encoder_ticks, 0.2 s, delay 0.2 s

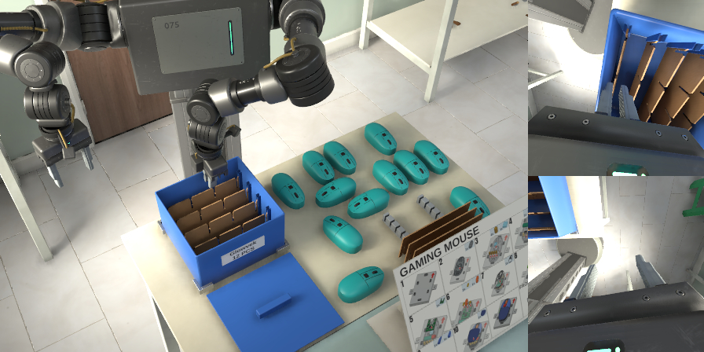R joints 133 50 -123 133 -73 21 -44, 400 -330 1105, 0 0 -100, 53 -85 0, 68. L joints 101 -6 -111 115 -59 5 140, 337 -24 946, -12 -5 -99, 93 35 -13, 13. Torso joints 784. Base. Camera 1390 -48 2078, -67 11 -73, 18 98 -2
3562,2613,651,3557,1215,2282,1551,68,3194,1982,781,3356,1373,2110,3639,13,784,0,0,2048

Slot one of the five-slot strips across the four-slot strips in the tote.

3562,2608,652,3555,1215,2284,1553,68,3307,2096,822,3427,1358,2210,3613,13,782,0,0,2048
